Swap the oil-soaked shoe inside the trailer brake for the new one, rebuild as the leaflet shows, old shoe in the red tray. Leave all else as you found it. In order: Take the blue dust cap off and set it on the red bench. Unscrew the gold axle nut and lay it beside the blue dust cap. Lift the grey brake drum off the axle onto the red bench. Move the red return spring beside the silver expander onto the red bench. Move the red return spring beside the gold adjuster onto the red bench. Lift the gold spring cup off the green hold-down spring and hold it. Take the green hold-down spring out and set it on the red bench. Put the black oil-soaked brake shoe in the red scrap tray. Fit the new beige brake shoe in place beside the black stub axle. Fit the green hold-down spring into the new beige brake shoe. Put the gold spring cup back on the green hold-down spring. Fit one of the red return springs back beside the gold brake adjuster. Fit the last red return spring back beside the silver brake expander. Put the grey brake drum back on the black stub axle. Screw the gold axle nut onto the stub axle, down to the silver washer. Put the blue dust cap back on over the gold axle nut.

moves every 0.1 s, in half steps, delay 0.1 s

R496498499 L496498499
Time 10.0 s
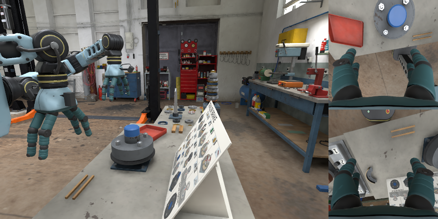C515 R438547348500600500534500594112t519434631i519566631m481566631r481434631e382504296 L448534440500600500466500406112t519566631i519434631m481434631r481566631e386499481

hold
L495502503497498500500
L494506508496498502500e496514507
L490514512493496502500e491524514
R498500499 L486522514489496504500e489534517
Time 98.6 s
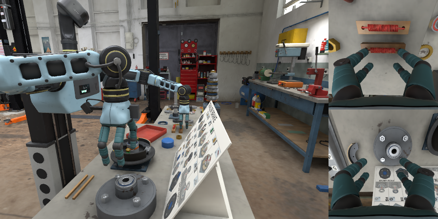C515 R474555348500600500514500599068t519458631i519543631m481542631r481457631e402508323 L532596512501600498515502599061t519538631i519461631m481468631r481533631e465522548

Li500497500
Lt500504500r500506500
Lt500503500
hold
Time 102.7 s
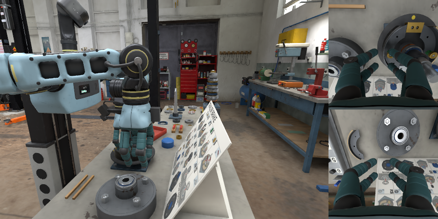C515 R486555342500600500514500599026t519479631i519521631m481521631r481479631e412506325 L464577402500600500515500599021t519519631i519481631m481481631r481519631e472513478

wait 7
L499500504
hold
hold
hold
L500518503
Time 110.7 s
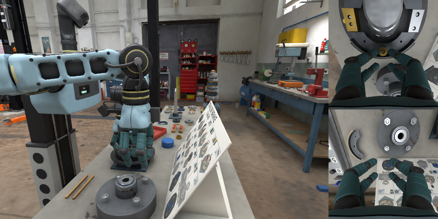C515 R486555342500600500514500599026t519479631i519521631m481521631r481479631e412507325 L464582402500600500599500486018t519517631i519483631m481483631r481518631e472516478

Lt500496501i500499500m500504501r500496501
Lt500501500
Lt500501500m500504501r500496501
Li500501500m500505500r500494500
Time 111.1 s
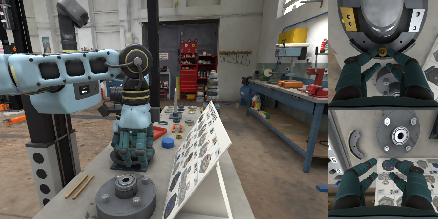C515 R486555342500600500514500599026t519479631i519521631m481521631r481479631e412507325 L464583402500600500599500486018t519515631i519482631m481487631r481514631e472517478

Lm500506500r500494500
Lm500506500r500494500
Lt500499500i500502500m500503500
Lt500494498i500509497m500507496r500492496
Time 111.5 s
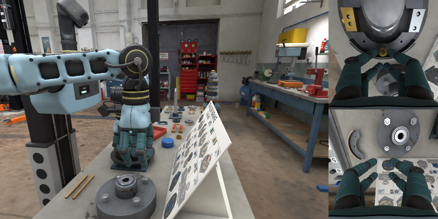C515 R486555342500600500514500599026t519479631i519521631m481521631r481479631e412507325 L464583402500600500599500486018t519516631i519482632m481493632r481508632e472517478

Lt500489496i500517494m500514492r500486492
Lt500486494i500521491m500518489r500481489
hold
Lt500488495m500517491
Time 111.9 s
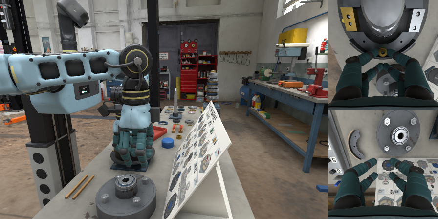C515 R486555342500600500514500599026t519479631i519521631m481521631r481479631e412507325 L464583402500600500599500486013t519514630i519484631m481495630r481506630e472517478

Li500520491
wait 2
L497494503
L497490503
L497490503
hold
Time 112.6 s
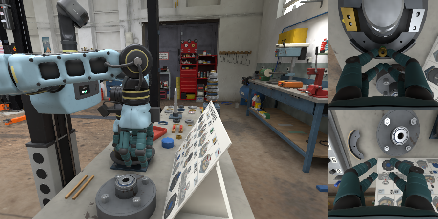C515 R486555342500600500514500599026t519479631i519521631m481521631r481479631e412507325 L464582402500600500599500486013t519513630i519484631m481495630r481505630e472517478

hold
hold
L499484502
L499468502
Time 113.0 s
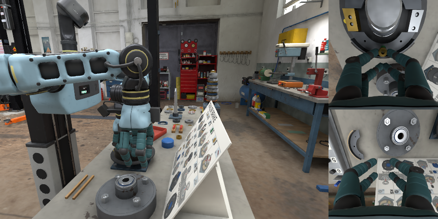C515 R486555342500600500514500599026t519479631i519521631m481521631r481479631e412507325 L464581402500600500599500486013t519513630i519484631m481495630r481505630e472516478

L501440506
L504416511
Re503502500 L512396526e511450525
L523386542e515442538
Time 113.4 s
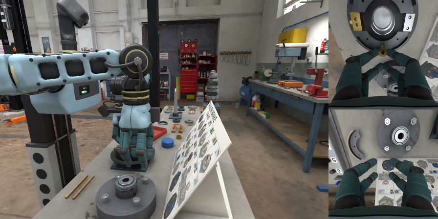C515 R486555342500600500514500599026t519479631i519521631m481521631r481479631e412507325 L465572402500600500599500486013t519513630i519484631m481495630r481505630e473513479

Re502494501 L536390563
R496498507500504500500 L548402583
R489502530500522500500 L558420599
R476506561500544500500 L565438610
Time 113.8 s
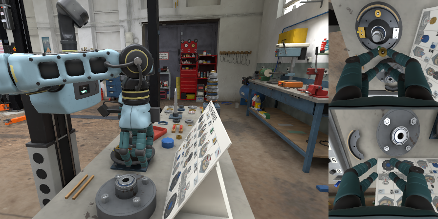C515 R486555342500600500515500599026t519479631i519521631m481521631r481479631e412506325 L470556412500600499599499486013t519513630i519484631m481495630r481505630e476505487

R463514596500570500500 L570456617
R452518621500588500500 L573470622
R447522637500600500500 L575484623
R444526643500606500500 L575494626
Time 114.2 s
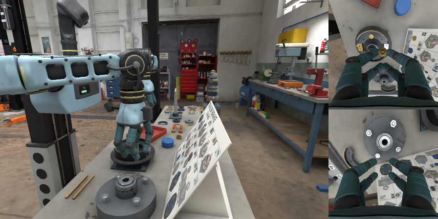C515 R481557356500600500549500587026t519479631i519521631m481521631r481479631e411507325 L481549429500600499599499486013t519513630i519484631m481495630r481505630e479502504

R443530645502608501500 L575502626e489504608
R442534646502610501500 L573508625
R443540645503608500500 L575514623
R443546642503606500500e570506529 L573518622
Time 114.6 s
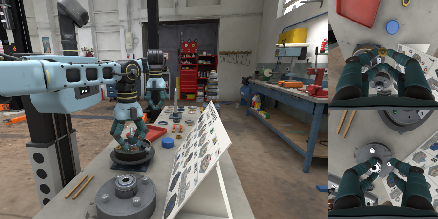C515 R473562378500600499588501547026t519479631i519521631m481521631r481479631e415507326 L493549448500600499599500486013t519513630i519484631m481495630r481505630e478503521

R448558633503598500500e578508538 L573522622
R452568618503588500500 L571524618
R464568585502562501500 L561526605
R477560551503538500500 L550522585
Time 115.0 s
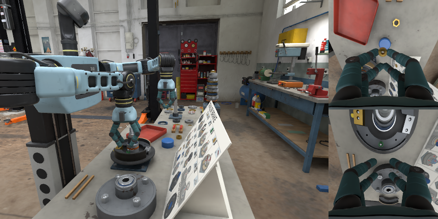C515 R465571397500600499600500497026t519479631i519521631m481521631r481479631e427508331 L505552466500600499599500486013t519513630i519484631m481495630r481505630e474506535

R489542522 L531514554
L514506527
hold
R497502500500500500500
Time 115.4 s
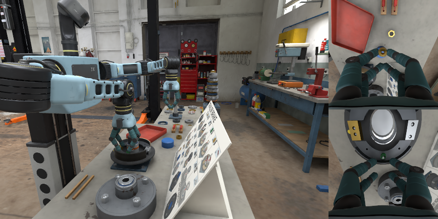C515 R464577402500600500599500485026t519479631i519521631m481521631r481479631e431512333 L510555475500600499599500486013t519513630i519484631m481495630r481505630e471508540

hold
hold
hold
hold
hold
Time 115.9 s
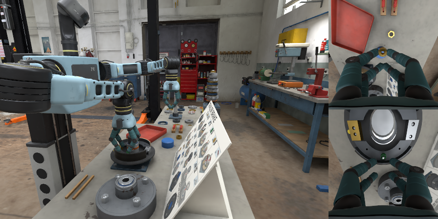C515 R464578402500600500599500486026t519479631i519521631m481521631r481479631e431512333 L510555475500600500599500486013t519513630i519484631m481495630r481505630e471508541

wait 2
R498500499 L498500499
Lt500489496i500521490
L497498497
hold
L497498500
hold
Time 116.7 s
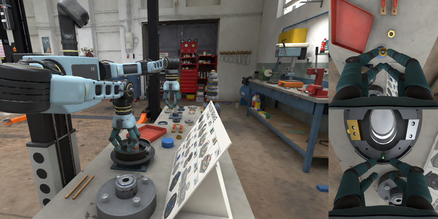C515 R464578402500600500599500486026t519479631i519521631m481521631r481479631e431512333 L510555475500600500599500486013t519514630i519485631m481495630r481505630e471508540

hold
R497518500
R497536503t500505500i500495500m500495500r500505500
R497544503
R499540502i500495500r500505500
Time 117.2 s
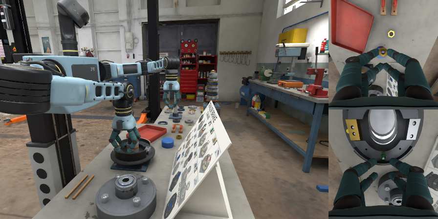C515 R463580402500600500599500486024t519480631i519520631m481520631r481480631e431513334 L510555475500600500599500486013t519514631i519485631m481495630r481505630e471508540

R497526500t500505500i500495500m500495500r500505500
Rt500505500i500495500m500495500r500505500
Ri500495500r500505500
Rt500499500i500500499m500495500r500505500
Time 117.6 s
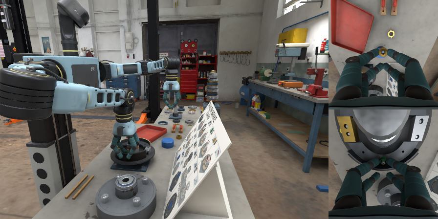C515 R464585402500600500599500486013t519486631i519515631m481514631r481486631e432515334 L510555475500600500599500486013t519514631i519485631m481495630r481505630e471508540

Ri500500499m500495500r500505500
Rr500505500
Rm500495500r500505500
Rm500495500r500505500
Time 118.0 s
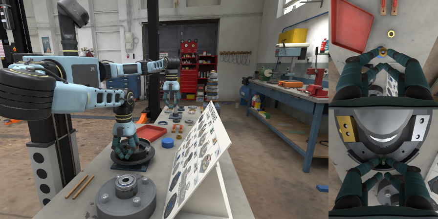C515 R463585402500600500599500486014t519485631i519515631m481509631r481491631e432515334 L510555475500600500599500486013t519514631i519485631m481495630r481505630e471508540

Rt500504499i500496499m500496498r500504498
Rt500509497i500488496m500489495r500511495
Rt500513495i500481492m500483490r500517490
Rt500513495i500480491m500482490r500518490
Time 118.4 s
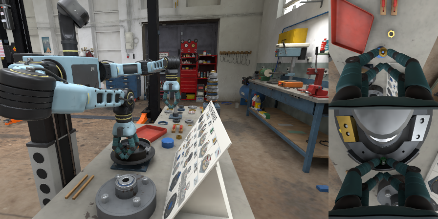C515 R463585402500600500599500486012t519486631i519514631m481506631r481494631e432515334 L510555475500600500599500486013t519514631i519485631m481495630r481505630e471508540

hold
hold
R499478502
R499456502
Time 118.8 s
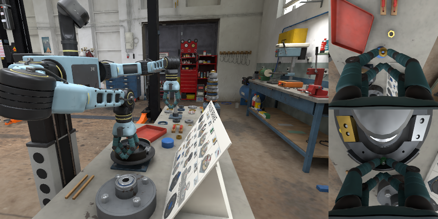C515 R463585402500600500599500486010t519487631i519513631m481506630r481495630e432515334 L510555475500600500599500486013t519514631i519485631m481495630r481505630e471508540

R499430502
R496414505
R493394515500496500500e506454505
R487380531500492500500e519444515
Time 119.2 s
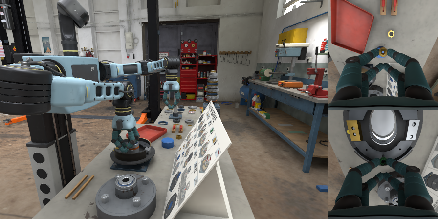C515 R464577402500600500599500486010t519487630i519513631m481506630r481495630e431512333 L510555475500600500599500486013t519514631i519485631m481495630r481505630e471508540

R477382559500484500500
R466400586500476500500
R455436611499468502500
R450474627499464502500
